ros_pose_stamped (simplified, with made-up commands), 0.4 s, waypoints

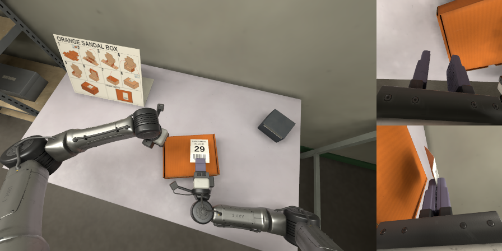R 312 -47 161, 99 -2 -12, 12 0 99, 0. L 393 124 188, 0 0 -100, -40 -92 0, 30. Base. Head 0 69. Camera 216 0 802, 36 0 -93, 0 -100 0
right_pose: {position: {x: 0.3115, y: -0.0471, z: 0.1612}, orientation: {x: 0.535, y: 0.525, z: 0.464, w: 0.471}}
right_gripper: {position: 0.0004}
left_pose: {position: {x: 0.3929, y: 0.1236, z: 0.1881}, orientation: {x: -0.979, y: 0.204, z: 0.000, w: 0.001}}
left_gripper: {position: 0.0300}
base: {forward: 0.0000, left: 0.0000, turn_left: 0.000}
head: {pan: 0.000, tilt: 1.200}

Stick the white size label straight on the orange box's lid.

right_pose: {position: {x: 0.3065, y: -0.0296, z: 0.1610}, orientation: {x: 0.519, y: 0.533, z: 0.479, w: 0.466}}
right_gripper: {position: 0.0000}
left_pose: {position: {x: 0.3931, y: 0.1231, z: 0.1879}, orientation: {x: -0.979, y: 0.204, z: 0.000, w: 0.000}}
head: {pan: -0.002, tilt: 1.199}
